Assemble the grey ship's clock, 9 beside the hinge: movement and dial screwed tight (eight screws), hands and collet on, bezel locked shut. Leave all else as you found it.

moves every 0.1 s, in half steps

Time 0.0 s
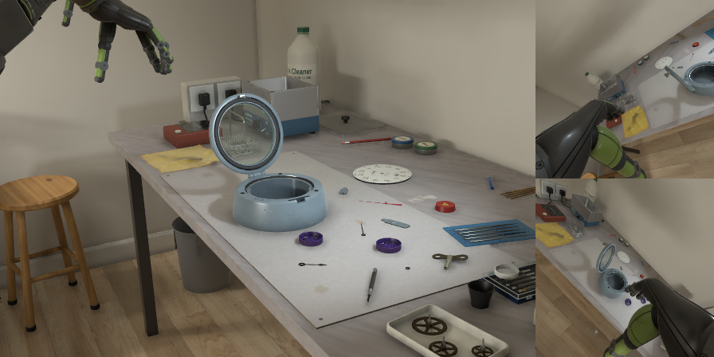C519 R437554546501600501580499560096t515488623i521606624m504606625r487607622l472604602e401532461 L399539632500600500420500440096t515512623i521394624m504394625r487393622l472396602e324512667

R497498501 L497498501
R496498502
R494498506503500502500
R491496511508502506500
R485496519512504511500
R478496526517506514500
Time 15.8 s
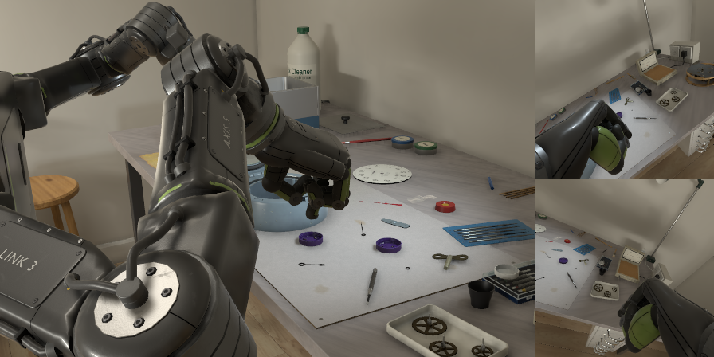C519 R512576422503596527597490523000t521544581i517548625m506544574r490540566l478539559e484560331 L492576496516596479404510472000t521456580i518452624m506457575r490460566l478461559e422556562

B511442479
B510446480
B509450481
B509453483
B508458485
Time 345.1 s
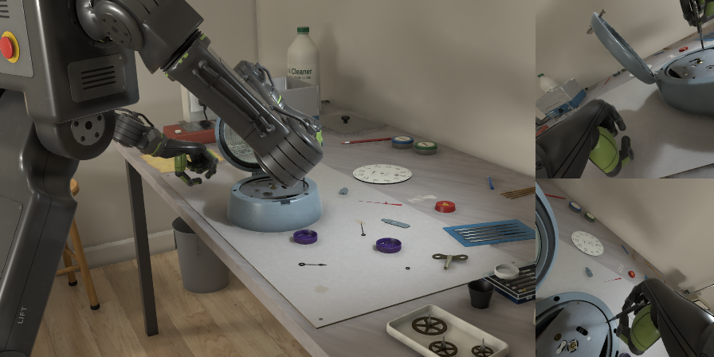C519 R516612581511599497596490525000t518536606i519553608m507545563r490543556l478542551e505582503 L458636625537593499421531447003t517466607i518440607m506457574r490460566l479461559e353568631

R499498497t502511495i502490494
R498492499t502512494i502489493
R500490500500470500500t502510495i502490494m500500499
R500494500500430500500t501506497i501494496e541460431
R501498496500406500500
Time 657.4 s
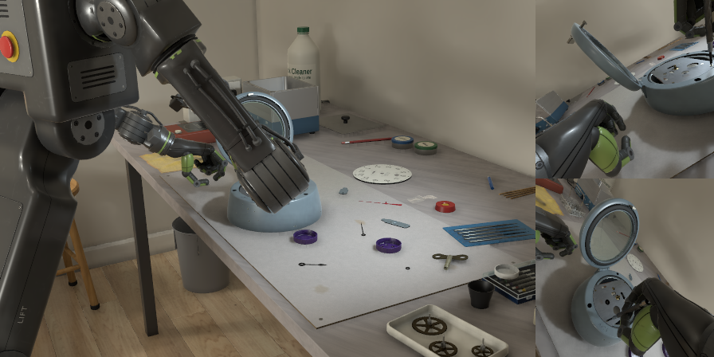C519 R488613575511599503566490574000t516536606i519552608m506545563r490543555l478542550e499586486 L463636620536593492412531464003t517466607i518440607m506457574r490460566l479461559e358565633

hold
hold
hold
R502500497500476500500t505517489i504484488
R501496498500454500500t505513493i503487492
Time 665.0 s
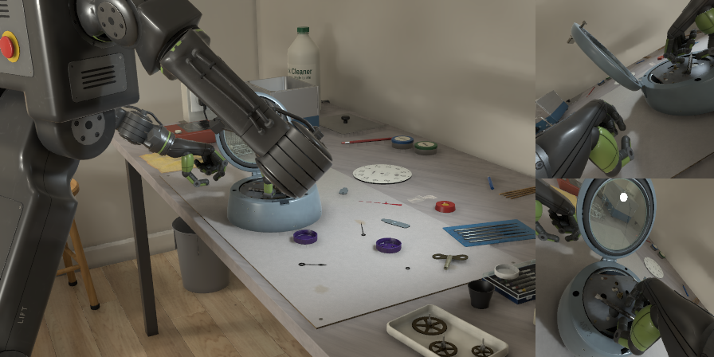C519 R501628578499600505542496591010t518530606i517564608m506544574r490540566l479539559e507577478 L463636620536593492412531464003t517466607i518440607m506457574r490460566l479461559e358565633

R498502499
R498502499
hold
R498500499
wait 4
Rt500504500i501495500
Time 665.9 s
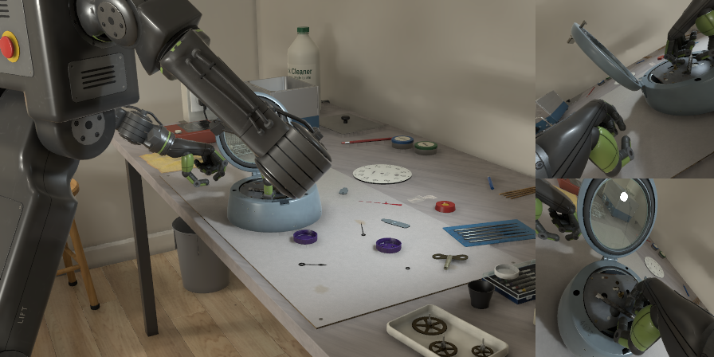C519 R501628578499600505542496591010t518530606i518564608m506544574r490540566l479539559e507578478 L463636621536593492412531464003t517466607i518440607m506457574r490460566l479461559e358565633

hold
Rt500504500i501494500
Ri500495500
Rt500502500i500495500
Rt500502500i501495500
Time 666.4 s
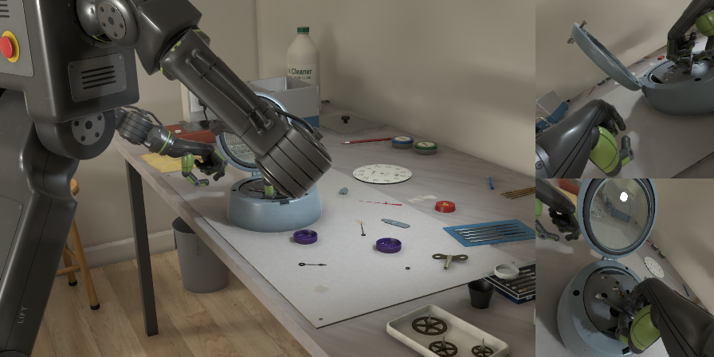C519 R501628578499600505542496591000t518535606i519555608m506544574r490540566l479539559e506578478 L463636620536593492412531464003t517466607i518440607m506457574r490460566l479461559e358565633

Rt500503500i501495499
Rt500499500i500499500
Rt500501498i500498498m500500499r500500499
Rt501504497i501496497m500500497r500500497l500500497
hold
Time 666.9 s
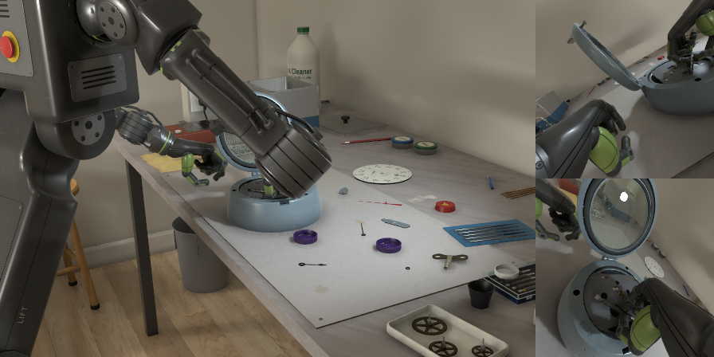C519 R501628578499600505542496591000t518536605i519553607m507544572r490540564l479539558e506578478 L463636620536593492412531464003t517466607i518440607m506457574r490460566l479461559e358565633

Rt501505498i501495498m500500497r500500497
Rm500500497r500500497l501501498
Rm500500497r500500497l501501498
Rm500500497r500500497l500501498
Rt500505498i500495497m500500497r500500497l500500498
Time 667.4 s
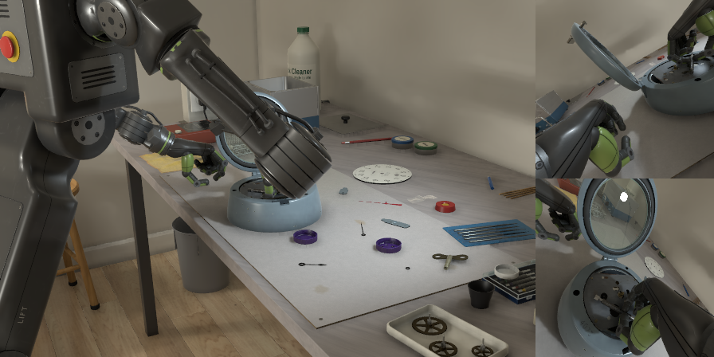C519 R501628578499600505542496591000t518536605i519553608m507544567r490540560l479541554e506578478 L463636620536593492412531464003t517466607i518440607m506457574r490460566l479461559e358565633

hold
Rm500500497r500501498l500501498
hold
hold
R499492497m500501498r499501499l500501499
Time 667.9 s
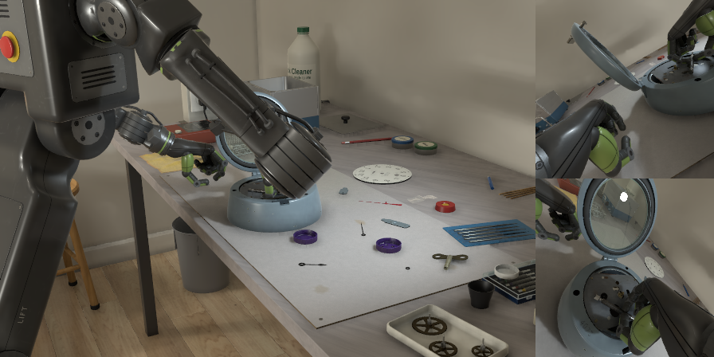C519 R501628578499600505542496591000t518536605i519553608m507544564r490541557l478541552e506578478 L463636620536593492412531464003t517466607i518440607m506457574r490460566l479461559e358565633

R499486497
R498484499
R498486499t501505498r500501499
R498490499
hold
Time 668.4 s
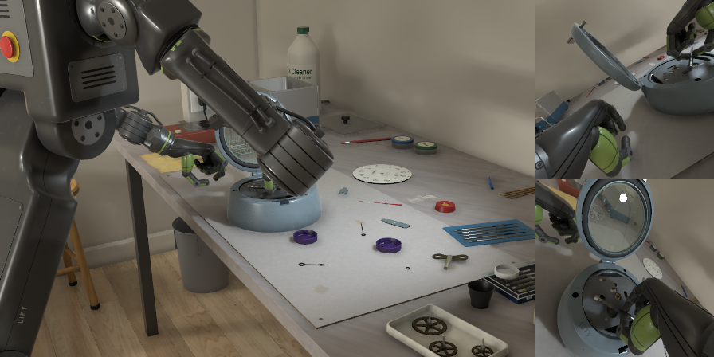C519 R501625578499600505542496591000t518536606i519553608m507545563r490542556l478542551e507577478 L463636620536593492412531464003t517466607i518440607m506457574r490460566l479461559e358565633

hold
hold
R509476482499510502500
R520458463499520502500
R526468447500530500500
R528490437500536500500
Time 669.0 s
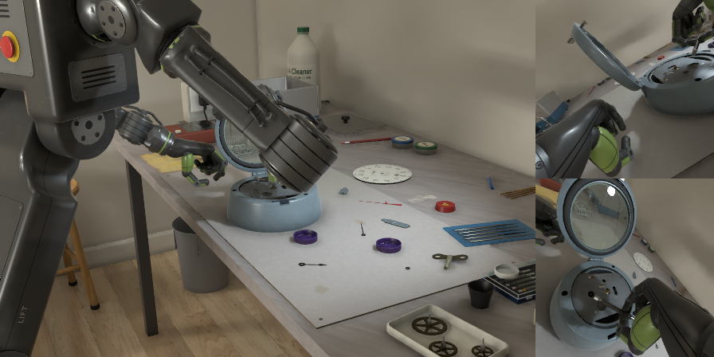C519 R504620571499600505554496584000t518536606i519553608m507545562r490543556l478542551e508573472 L463636621536593492412531464003t517466607i518440607m506457574r490460566l479461559e358565633

R531498432500536500500e497474450
R531500432498536499500e499470454
R533500433498538499500
R533500433500538500500
R530502433500538500500
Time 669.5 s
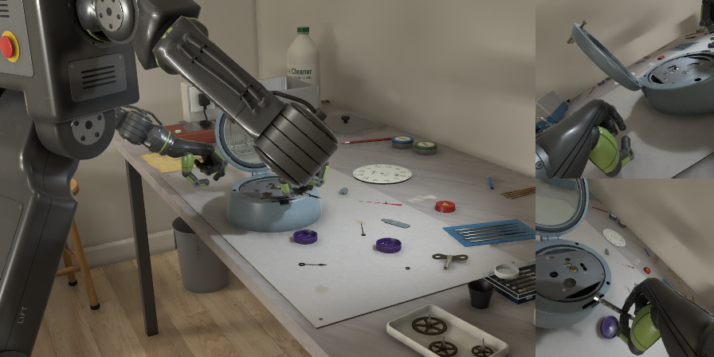C519 R513620553501600506580496560000t518536606i519553608m507545562r490543556l478542551e507565459 L463636620536593492412531464003t517466607i518440607m506457574r490460566l479461559e358565633

R531504432498538499500
R533508428498538499500
R536512425498538499500
R538518422497538498500e504456472
R537522419496538499500
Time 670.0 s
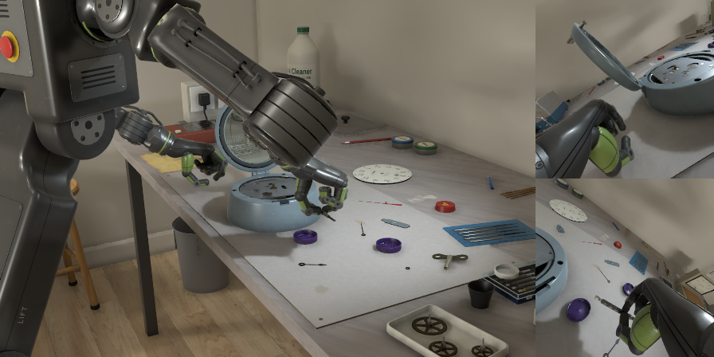C519 R523624533503600504596496528000t518536606i519553608m507545562r490543556l478542551e506555450 L463636620536593492412531464003t517466607i518440607m506457574r490460566l479461559e358565633

R537522419497538501500
R537522419498536499500
R537522419497536498500
R537522419496538499500
R537522419497538501500
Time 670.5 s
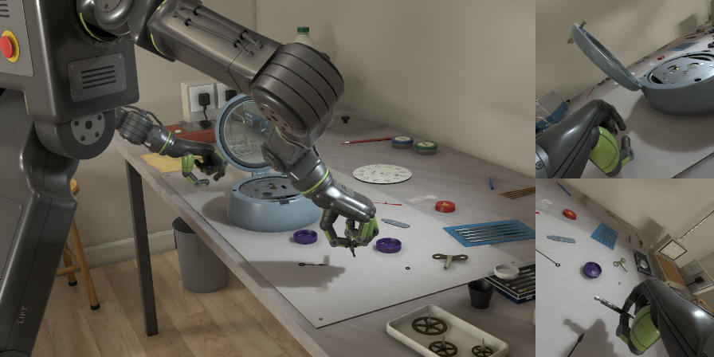C519 R534631511504600501600496493000t518536606i519553608m507545562r490543556l478542551e508544446 L463636620536593492412531464003t517466607i518440607m506457574r490460566l479461559e358565633

R534524427498534499500
R522528450499524497500
R508532474501512498500
R501532491503504499500
R498528499504500498500
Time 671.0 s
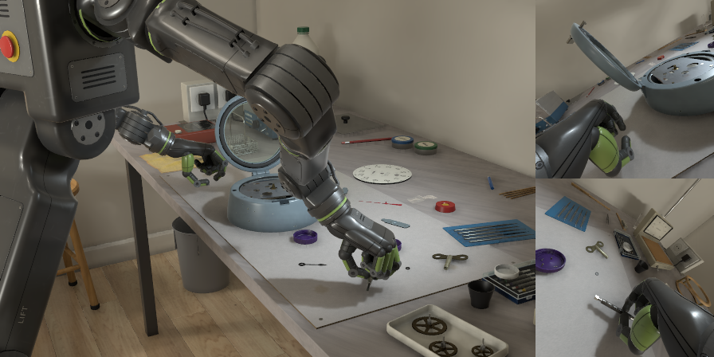C519 R540639499504600501597496475000t518536606i519553608m507545562r490543556l478542551e505546444 L463636620536593492412531464003t517466607i518440607m506457574r490460566l479461559e358565633

R497516501
Re503500502
hold
hold
hold
hold
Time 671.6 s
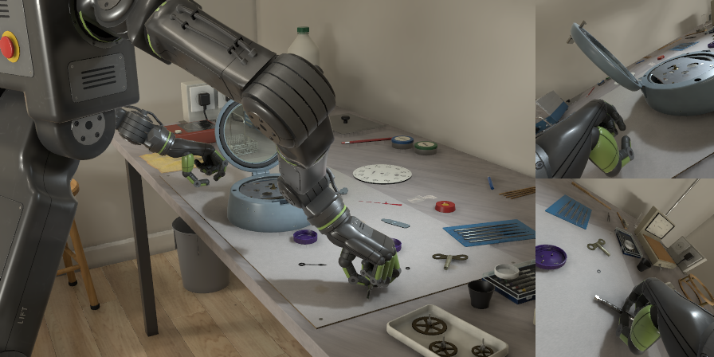C519 R540642499505600502597496475000t518536606i519553608m507545562r490543556l478542551e505548444 L463636620536593492412531464003t517466607i518440607m506457574r490460566l479461559e358565633

hold
R497500501
R497502501
R498502499
R498502499
hold
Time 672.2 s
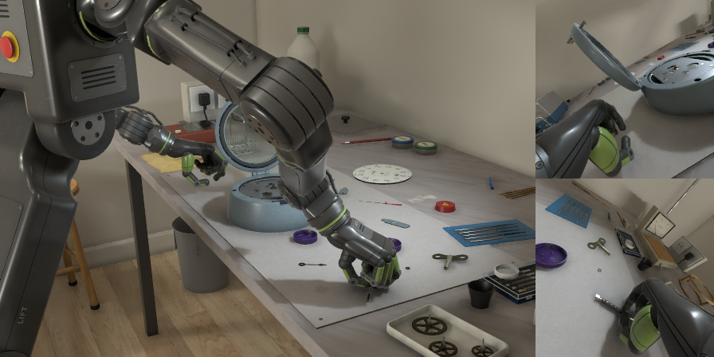C519 R540643499505600502597496475000t518536606i519553608m507545562r490543556l478542551e504549444 L463636620536593492412531464003t517466607i518440607m506457574r490460566l479461559e358565634

R497502501
hold
R498500499
R498498499
hold
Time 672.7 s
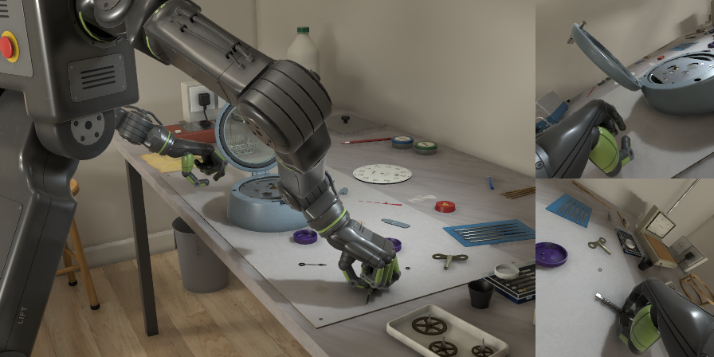C519 R540643499505600502597496475000t518536606i519553608m507545562r490543556l478542551e504550444 L463636620536593492412531464003t517466607i518440607m506457574r490460566l479461559e358565633

hold
hold
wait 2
Rt500502499i500497498
Rt500501500i500499500
Rt500498500i500502500
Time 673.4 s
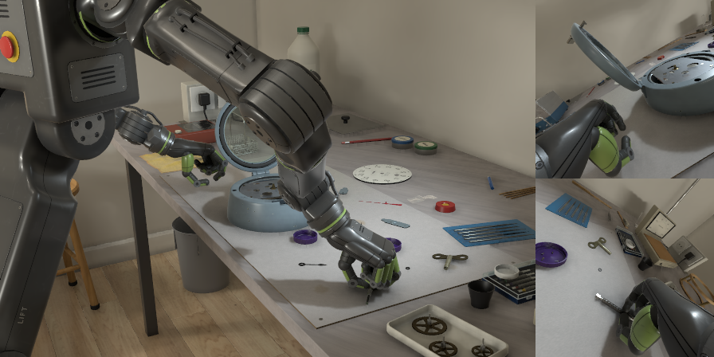C519 R540643499505600502597496475000t518535606i519553608m507545562r490543556l478542551e504550444 L463636620536593492412531464003t517466607i518440607m506457574r490460566l479461559e358565634

Rt500496500i499505500
Rt500493500i499510500m500499503r500499502l500499501
Rt500495501m500499506r500497503l501498505
Rt500500501i499506500r500498506l500499503
Rt500502500i499503500m500500506r500499504l500498505
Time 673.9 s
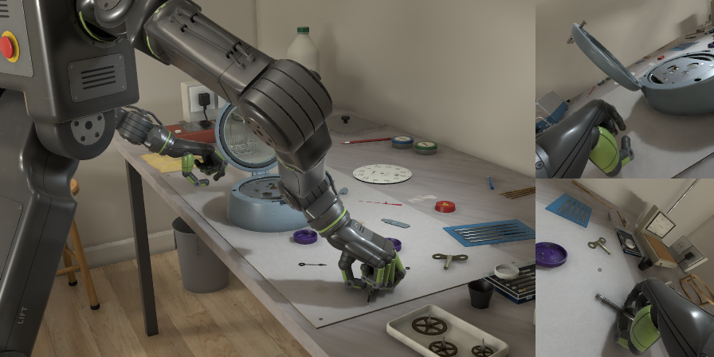C519 R540643499505600502597496475008t517531606i518564608m507544568r490540561l478541555e504550444 L463636620536593492412531464003t517466607i518440607m506457574r490460566l479461559e358565633

Rt500501500i500498499m500500506r500500506l501499505
Rt500502499i501495499m500500503r500501502l501499502
Rt500504499i501493498m500500497r500501498l501501498
Rt500500501i500501501m500500502r500500502l500500501
Rm499500502r500500502
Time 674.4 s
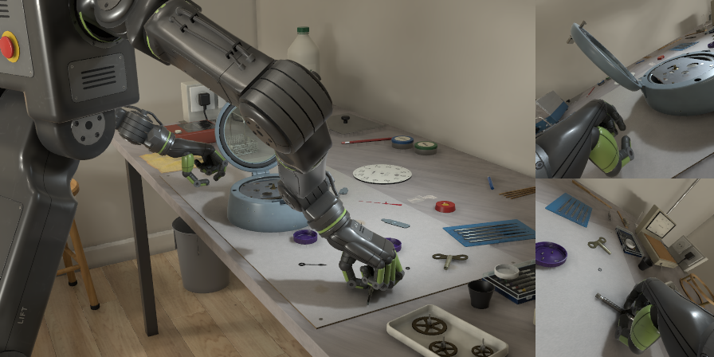C519 R540643499505600502597496475004t518533606i518560607m507544572r490540564l479539558e504550444 L463636620536593492412531464003t517466607i518440607m506457574r490460566l479461559e358565633

Rm499500503r500500502
Rt500498501m500500501r500500501
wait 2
Rt500498501
R497494501
R498478499
R498460499t500499500
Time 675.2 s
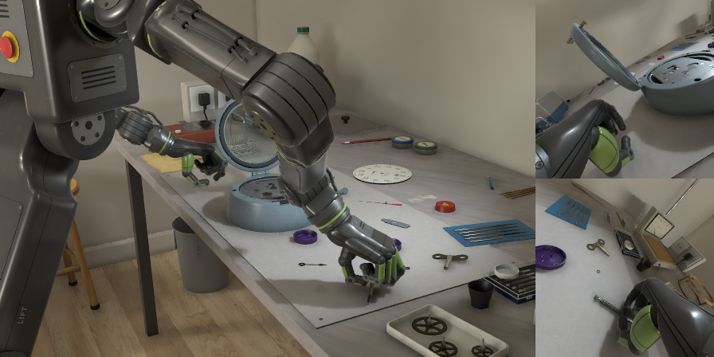C519 R540640499505600502597496475008t517531607i518562608m506544574r490540566l479539559e505548444 L463636620536593492412531464003t517466607i518440607m506457574r490460566l479461559e358565633

R497452501t500500499
R497454501
R499472502t500501500
hold
R498496499
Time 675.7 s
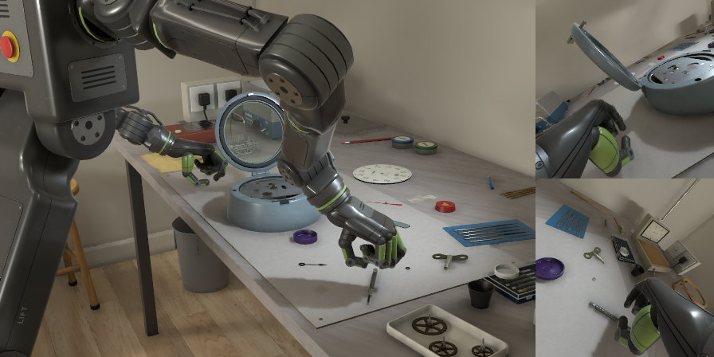C519 R540633499505600502597496475007t518531607i518562608m506544574r490540566l479539559e510537446 L463636620536593492412531464003t517466607i518440607m506457574r490460566l479461559e358565633

hold
hold
R501482539500502500500t500494500i499506500 L483466493
R504466577t499491500i499509500 L468434486
R504458594501502503500 L463422483
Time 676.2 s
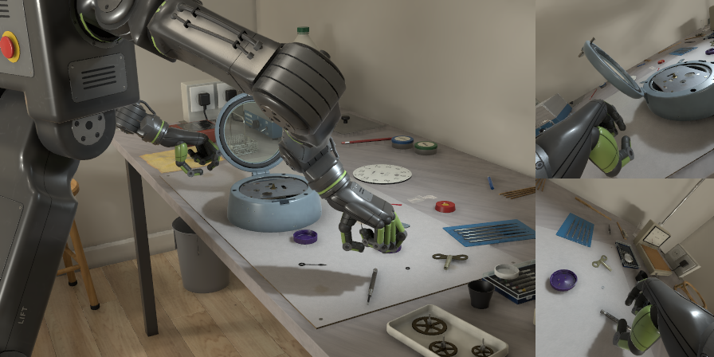C519 R541629509505600502596496474017t517525607i517569608m506544574r490540566l479539559e508545446 L459627618536593492412531464003t517466607i518440607m506457574r490460566l479461559e354561635

R504458594501502503500 L463424483
R504458594499502502500 L465424484e466448516
R507458594499504502500 L468430483e469452513
R508458592 L479456488
R506458593500502500500 L491484496
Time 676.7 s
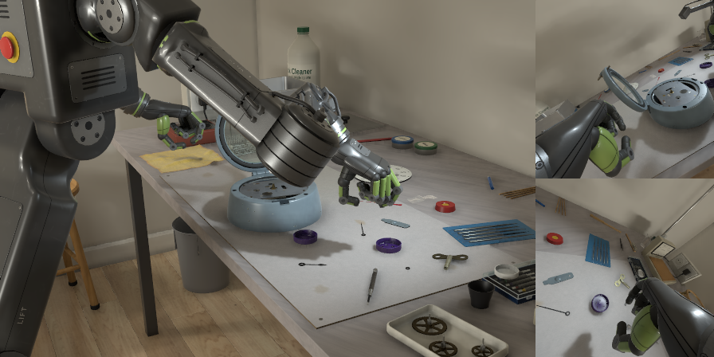C519 R543618535502600501596498471020t517523607i517571608m506544574r490540566l479539559e508568463 L452611615536593492412531464003t517466607i518440607m506457574r490460566l479461559e346550638

R507458591500502500500e516540595
R507458591500504500500e517528600
R507458591e515520604
R506458593501502503500e512512604
R505458590501502503500e509502605
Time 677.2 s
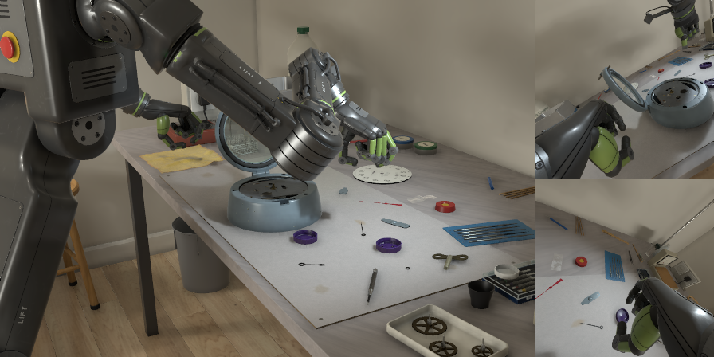C519 R545607560500600501595500468020t517523607i517571608m506544574r490540566l479539559e512575490 L452611615536593492412531464003t517466607i518440607m506457574r490460566l479461559e346549638

R506458588500504500500e508494604
R508458589500504500500e510480600
R507462584e515464589
R503474550e512470551
R500490514
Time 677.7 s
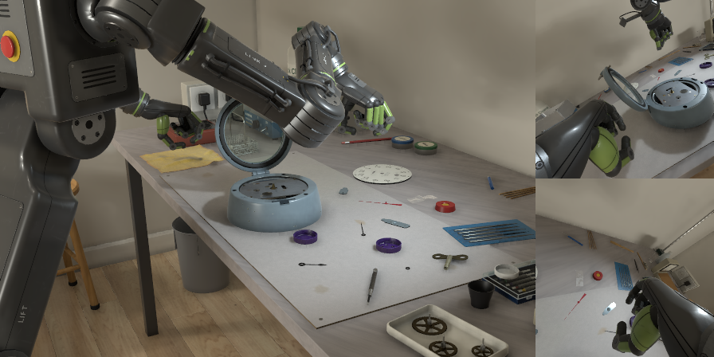C519 R547598579500600500594500466020t517523607i517571608m506544574r490540566l479539559e515569513 L452611615536593492412531464003t517466607i518440607m506457574r490460566l479461559e345549638

hold
hold
R499498497
hold
L500498500
L500498500
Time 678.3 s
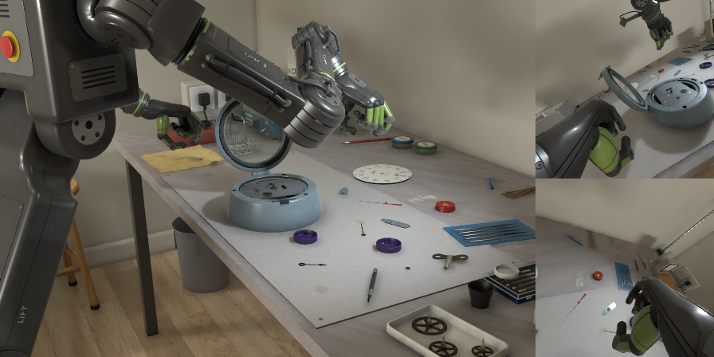C519 R547599579500600500594500466020t517523607i517571608m506544574r490540566l479539559e515569513 L452611615536593492412531464003t517466607i518440607m506457574r490460566l479461559e345549638

hold
hold
hold
R500498493500502500500 B501501501
R503498485 B502502504
R506498477500502500500e511490481 B502503507
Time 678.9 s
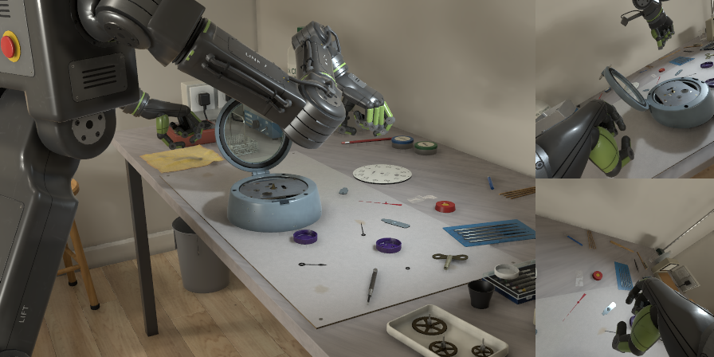C519 R547599579500600500594500466020t517523607i517571608m506544574r490540566l479539559e515570513 L451611616536593492412531463003t517466607i518440607m506457574r490460566l479461559e345549639

R508498469500504500500e516486472 B503504510
R509496461500506500500e516486465 B505505512
R511498452500506500500e513490458 B506506515
R514498447500506500500e511492455 B506507517
R516498441500508500500e509494451 B507508519
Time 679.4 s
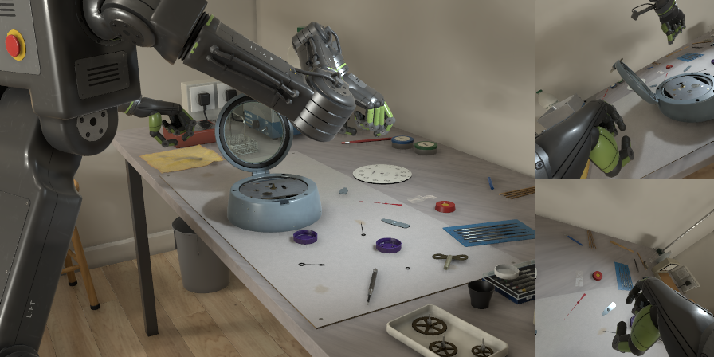C519 R547599579500600501594500466020t517523607i517571608m506544574r490540566l479539559e519567512 L445611623537593494414531459003t517466607i518440607m506457574r490460566l479461559e339549639

R514496435500510500500e508492445 B508508520
R516498433499508502500 L498498499 B508508521
R518500430499508502500 B508509522
R520498427500510500500 B509510522
R517496427500510500500 B509510522
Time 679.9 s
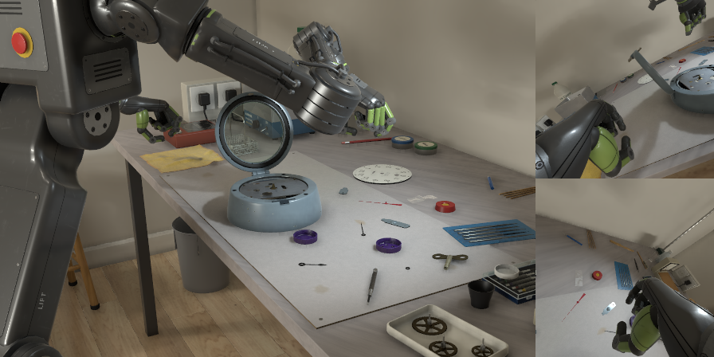C519 R547599578500600501594500465020t517523607i517571608m506544574r490540566l479539559e521564511 L436611633537593497418531452003t517466607i518440607m506457574r490460566l479461559e328549640

R516496429500510500500 B509509523
R517498432500508500500 B508509522
R518498433498508499500 B508509521
R515498438498508499500 B507508519
R513496444500508500500 B507507518
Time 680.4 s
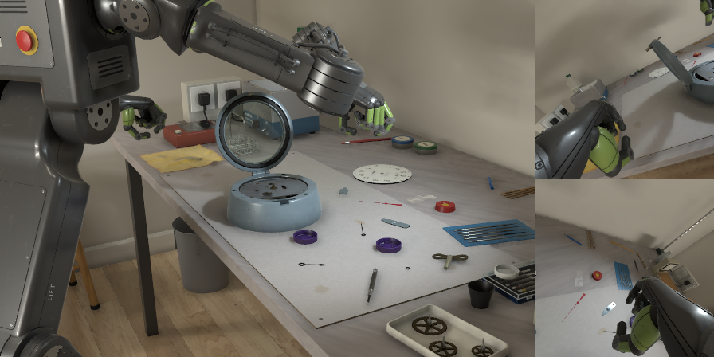C519 R547599579500600500594500466020t517523607i517571608m506544574r490540566l479539559e523556511 L426611641537593500422531445003t517466607i518440607m506457574r490460566l479461559e318549640

R513496448500506500500e507456454 B506506516
R511498455500506500500 B505506514
R509498465 B504505512
R506498473500504500500 B504504509
R503496481 B503502506
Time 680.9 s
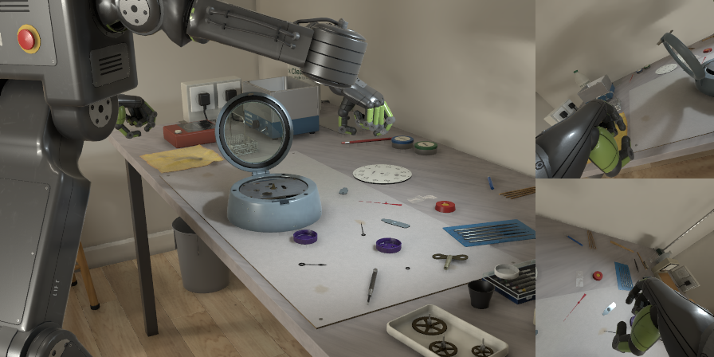C519 R547599579500600500594500466020t517523607i517571608m506544574r490540566l479539559e524546511 L420611646537593502425531442003t517466607i518440607m506457574r490460566l479461559e312549640

R501498488
hold
hold
hold
hold
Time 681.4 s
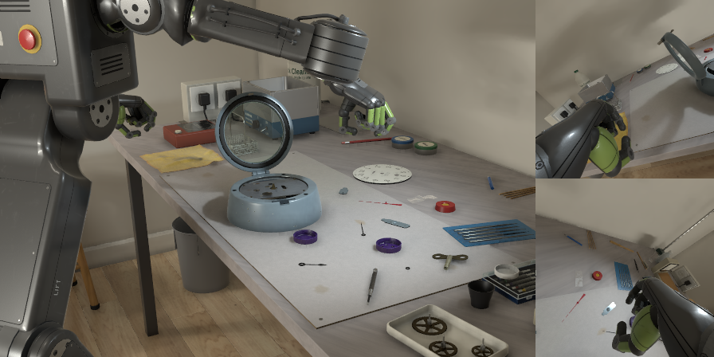C519 R547599579500600500594500466020t517523607i517571608m506544574r490540566l479539559e525544511 L420611646537593502425531442003t517466607i518440607m506457574r490460566l479461559e311549640

hold
R498502499 L498502499
R498514499e500516500 L498514499e500516500
R497530498e500534500 L498532499e500532500
R497542498e500546500 L497546498e501544498
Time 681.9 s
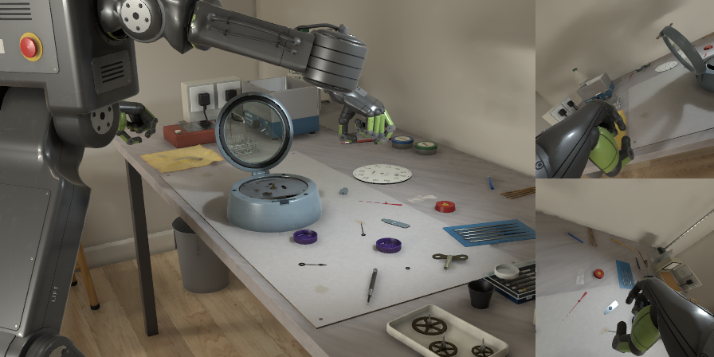C519 R547604579500600500594500466020t517523607i517571608m506544574r490540566l479539559e524548511 L420616646537593502425531442003t517466607i518440607m506457574r490460566l479461559e312553640

R498546499e499546502 L497548498e499546497
R498540499e499542502 L497540501e500542500
R498536499e500540500 L497536501e500540500
R498536499e500540500 L498536499e500540500
R497532498e500536500 L498532499e499536502
